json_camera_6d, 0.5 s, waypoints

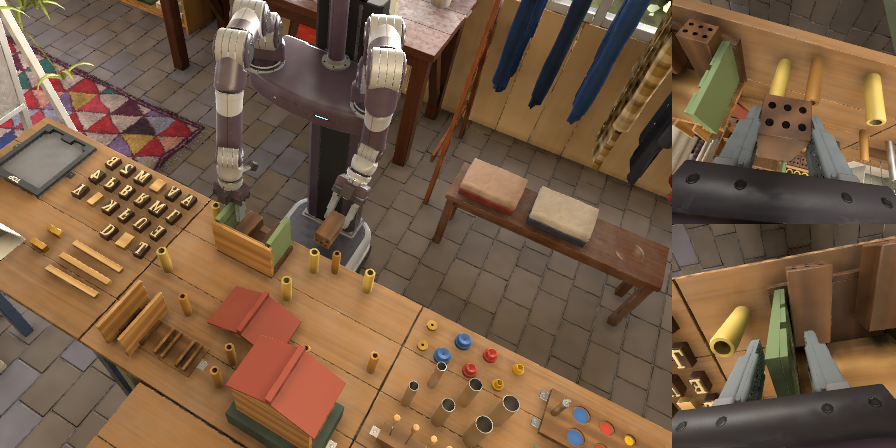R -307 -35 1557, -11 65 75, 88 41 -23, 44. L 3 -14 1490, -42 85 33, 86 49 -17, 48. Base. Camera 1352, 6 -60 -80
{"right": {"position": [-0.307, -0.035, 1.557], "rotation": [0.461, -0.634, 0.621, 0.881, 0.412, -0.234], "gripper": 0.044}, "left": {"position": [0.003, -0.014, 1.490], "rotation": [0.304, -0.213, 0.928, 0.857, 0.487, -0.169], "gripper": 0.048}, "base": [0.000, 0.000, 0.000]}

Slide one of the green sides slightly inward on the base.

{"right": {"position": [-0.307, -0.034, 1.557], "rotation": [0.469, -0.631, 0.618, 0.876, 0.419, -0.238], "gripper": 0.009}, "left": {"position": [0.003, -0.014, 1.490], "rotation": [0.304, -0.212, 0.929, 0.857, 0.488, -0.169], "gripper": 0.039}, "base": [0.000, 0.000, 0.000]}
